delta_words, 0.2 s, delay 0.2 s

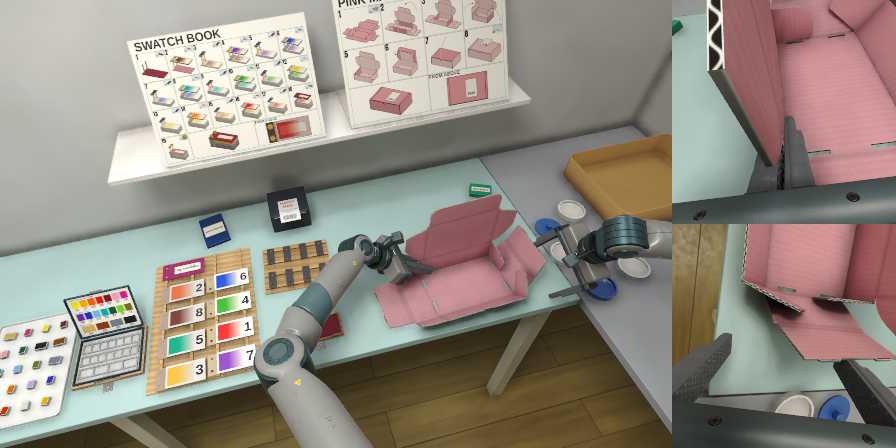R 467 910 622, -21 91 35, -24 -40 89, 120. L 187 963 679, 76 62 21, 27 0 -96, 3. Base. Camera 1763, -5 75 66, 100 7 0

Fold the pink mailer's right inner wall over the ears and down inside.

R left 53 up 2 near 16 tipaway 6 cw 1 tipright 4 close 1 L down 5 tipaway 0 close 3 B500500500
